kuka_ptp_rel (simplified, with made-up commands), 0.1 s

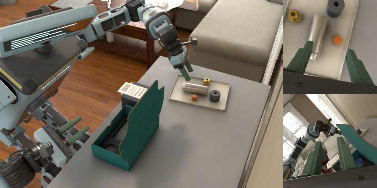R joints 77 69 -20 113 -28 44 -28, 504 -239 309, 29 95 9, 85 -22 -48, 26. L joints 147 60 -105 103 -103 74 57, 618 364 128, 48 10 -87, 20 -98 0, 58. Torso joints 258. Base. Camera 957 -694 949, -37 67 -65, 88 47 -2

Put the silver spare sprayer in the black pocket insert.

R: PTP_REL {A1 -0.08, A2 0.03, A3 0.07, A4 0.02, A5 0.05, A6 0.01, A7 -0.04}
L: PTP_REL {A1 -0.36, A2 0.26, A3 0.36, A4 -2.40, A5 0.60, A6 -0.78, A7 -3.57}
